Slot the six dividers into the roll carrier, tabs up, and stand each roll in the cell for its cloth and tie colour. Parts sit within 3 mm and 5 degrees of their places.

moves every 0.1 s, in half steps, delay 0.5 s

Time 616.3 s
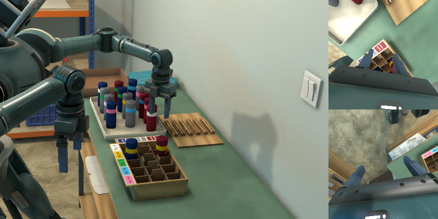C523 R449660536500600500512500599110e396626485 L505690684501600500583499445054e449636732

L488514596500488500500
L491518577500490500500
L495520549
L497518521502496501500
L500514506
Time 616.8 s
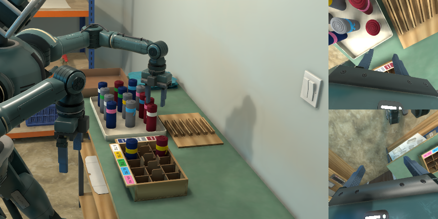C523 R449660536500600500512500599110e396626485 L501691710500600500589500455054e434637743

L500510500
L500504500
hold
hold
hold
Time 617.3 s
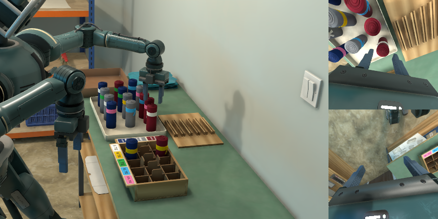C523 R449660535500600500512500599110e396626485 L500696721500600500591500460054e429638745

L500512500
L499526502
L499534502
L500534500
L500526500
L500516500
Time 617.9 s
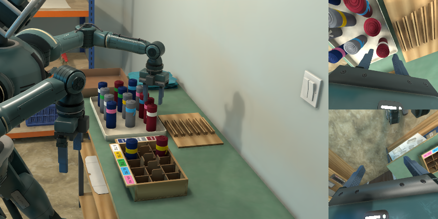C523 R449660536500600500512500599110e396626485 L500697721500600500591500460054e429638745

L500506500
hold
hold
L500500500498500499478
hold
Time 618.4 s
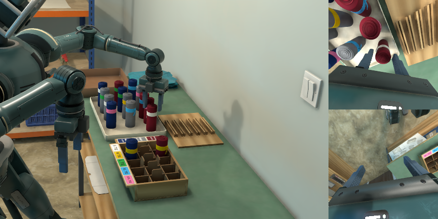C523 R449660536500600500512500599110e396626485 L499704721500600500591501460054e429640745

hold
hold
hold
hold
L500490500
L500474497500500500490e500486503
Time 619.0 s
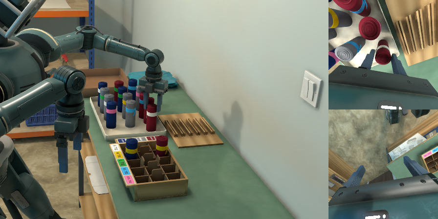C523 R449660536500600500512500599110e396626485 L499705721500600500591500459041e429640745

L502450486
L503424469
R500500500 L503418444
L506430420
L509450404
L510466397
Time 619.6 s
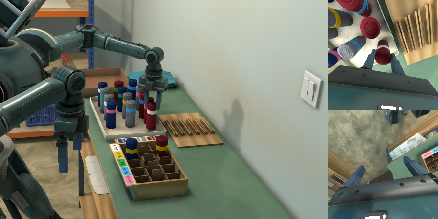C523 R449660536500600500512500599110e396626485 L500697719500600500591499460040e429638745

L509476392
L508486390e558488455
L509492386
L509496389
L508502396
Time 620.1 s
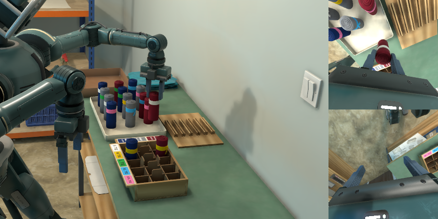C523 R449661536500600500512500599110e396626485 L502683700500600500591500459040e439635740

L508506409
L507510434
L503516469
L501518493
L500512500
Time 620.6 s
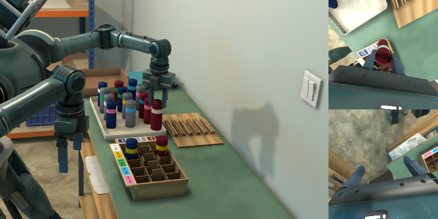C523 R449661536500600500512500599110e396627486 L504681671500600500591500460040e454633726

L500506500
hold
hold
hold
L500512500
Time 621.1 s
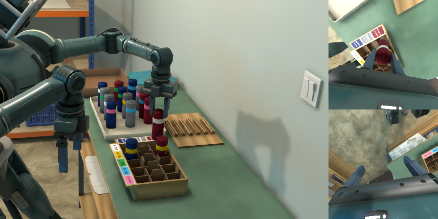C523 R449661536500600500512500599110e396627486 L505685662501600500591499460040e459635721

L500528500
L500548500
L500562500e499516502
L500568500
L502560501
L502544501
